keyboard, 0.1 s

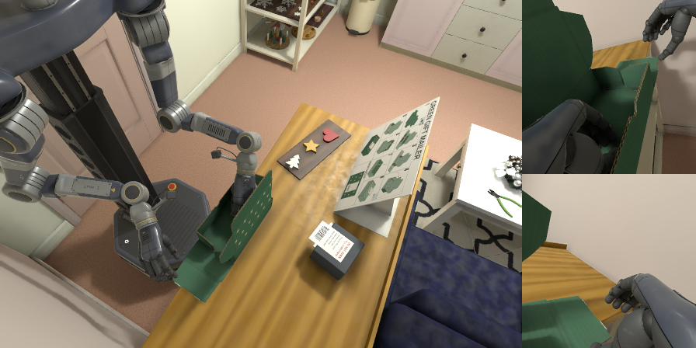R -222 882 245, 45 81 -38, 8 -46 -89, 57, tips 15 11 125, 21 83 125, 4 83 125, -12 84 122, -28 86 109. L -60 915 446, -26 95 -16, -16 12 98, 10, tips 17 -37 123, 21 -63 125, 5 -61 123, -11 -62 119, -27 -67 110. Base. Camera 933, 3 84 54, 100 -3 0

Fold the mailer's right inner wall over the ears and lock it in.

R> a9 f6 s4 k4 l1 L> z7
